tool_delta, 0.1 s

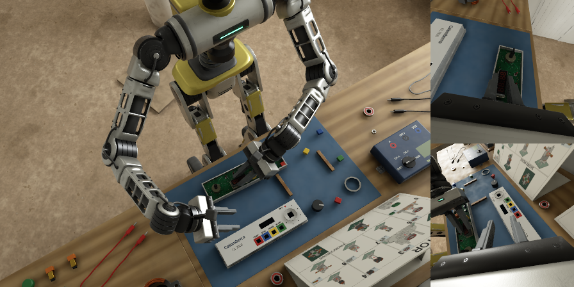R -37 977 271, 75 64 14, 19 1 -98, 34. L -16 1065 424, -68 65 -34, -44 0 90, 18. Base. Camera 1958, -8 89 46, 100 9 0

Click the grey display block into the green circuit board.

R500500500500500500540 L499500501500498499510 B500500500
